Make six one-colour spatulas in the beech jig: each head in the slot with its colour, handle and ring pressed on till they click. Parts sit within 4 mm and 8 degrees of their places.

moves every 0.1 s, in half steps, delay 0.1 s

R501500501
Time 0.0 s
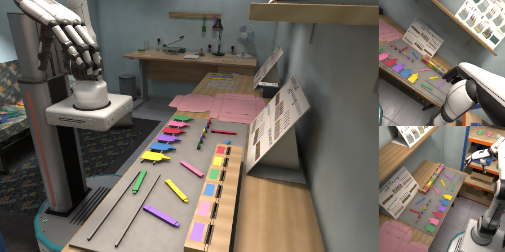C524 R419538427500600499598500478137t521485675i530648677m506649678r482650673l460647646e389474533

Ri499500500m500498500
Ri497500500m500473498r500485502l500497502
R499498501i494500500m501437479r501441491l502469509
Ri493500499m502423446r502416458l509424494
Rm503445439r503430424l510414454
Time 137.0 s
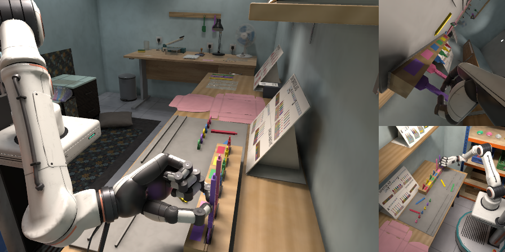C524 R515588354597500477523499597003t524549655i526583657m509564589r486561580l468560573e408510399

Rt500497500i500503500
Rt500497500i500503500
Rt500499501i499503500m500499506r500497504l501499502
Rm500498510r500498504l502496505
Rm500497511r500497509l502497508
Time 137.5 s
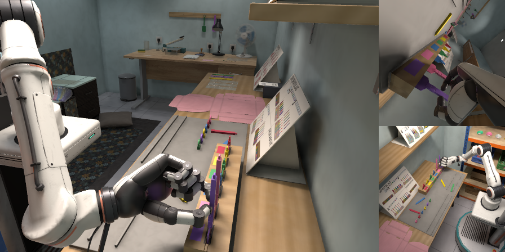C524 R515588354597500477523498597008t524546655i525587657m509563592r486559581l468559573e408510399

Rm499500509r500500506l501499504
Rm499501506r500499504l500500502
Rm500500503r500500503l500500502
Rm500500502r500500503
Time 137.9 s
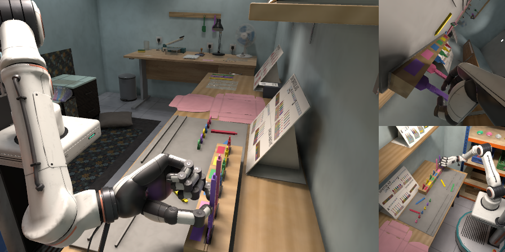C524 R515588354597500477523498597008t524546655i525588657m509561603r486558588l469556579e408510399

Rr500500503l501500502
R496496501t500498500i500501500m500501501r500500503l501500502
R494496503l501500502
R490496504r500499502l500500502
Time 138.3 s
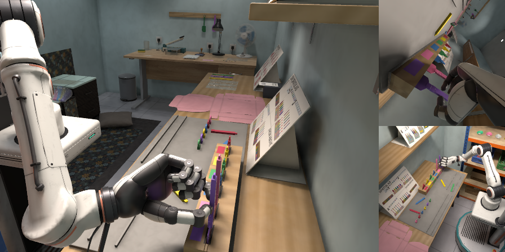C524 R515588354597500477523498597009t524545655i525589657m509561605r486558592l470556582e408509399

R481494506501500501500l500500502
R474494510504500504500
R467494517507500507500
R464496526514498515500
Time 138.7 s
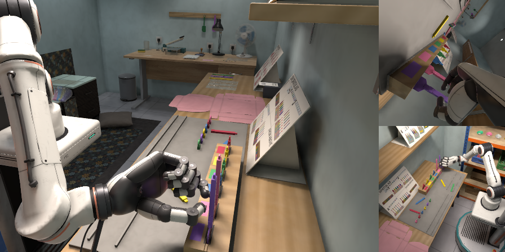C524 R511587355597503477523497597010t524544655i525589657m509562605r486557594l469556584e405506400

R465498536522496523500
R472502543529498534500
R477506549531498539500
R483508549531500542500
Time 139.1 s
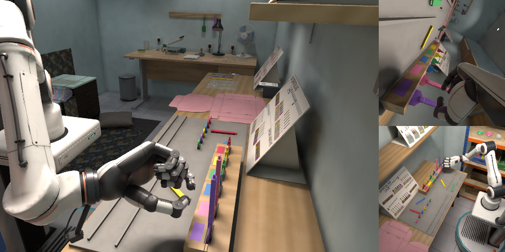C524 R504589362595522480524486596010t524544655i525589657m509562605r486557594l469556585e402500405

R488510549531502545500
R491510549530504546500
R493512551527504546500
R491512552525508545500
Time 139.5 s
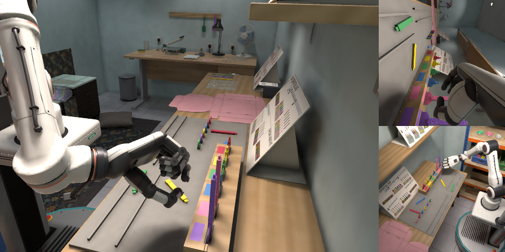C524 R501593373582556488532473591010t524544655i525589657m509562605r486557594l469556585e400492414

R491514555524510546500
R491514555521512546500
R492516556518516546500
R492518559517520547500
